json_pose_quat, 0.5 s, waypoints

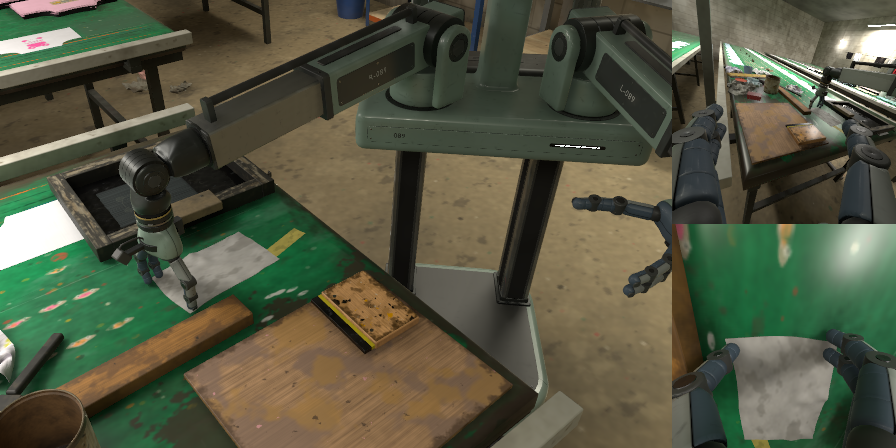R 509 -593 16, -1 -1 -100, -54 -84 1, 95, tips 0 -59 145, 12 54 147, -12 52 146. L 567 95 239, 31 -95 -10, -93 -32 19, 126, tips 0 75 145, 12 -74 147, -12 -74 147. Camera 1244 -193 747, -79 -11 -60, -13 99 0
{"right": {"position": [0.509, -0.593, 0.016], "rotation": [0.005, 0.960, -0.281, -0.002], "gripper": 0.095, "thumb": [0.000, -0.059, 0.145], "index": [0.012, 0.054, 0.147], "middle": [-0.012, 0.052, 0.146]}, "left": {"position": [0.567, 0.095, 0.239], "rotation": [0.444, 0.638, -0.376, 0.504], "gripper": 0.126, "thumb": [0.000, 0.075, 0.145], "index": [0.012, -0.074, 0.147], "middle": [-0.012, -0.074, 0.147]}}

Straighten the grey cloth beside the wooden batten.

{"right": {"position": [0.529, -0.625, 0.013], "rotation": [0.007, 0.943, -0.332, -0.003], "gripper": 0.093, "thumb": [0.000, -0.054, 0.146], "middle": [-0.012, 0.057, 0.147]}, "left": {"position": [0.568, 0.095, 0.239]}}
